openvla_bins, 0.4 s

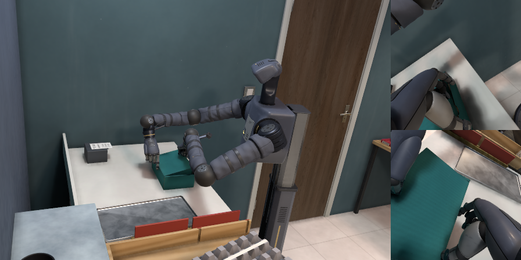R -209 170 1896, 0 82 58, 27 56 -79, 55, tips 15 -1 124, 14 94 126, 6 44 74, -10 40 66, -21 39 60. L -35 163 1935, 3 91 41, 34 37 -86, 57, tips 15 3 124, 15 -96 125, 6 -44 74, -10 -40 66, -22 -39 60. Base. Camera 932, 10 -93 -36

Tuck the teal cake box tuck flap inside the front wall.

126 125 126 128 128 128 160 129 127 129 129 129 128 128 128 128 128 128 128 128 128 128 126 149 136 123 117 140 152 128 128 128 128 128 128 128 128 128 128 127 129 128 128 128 128 128 128
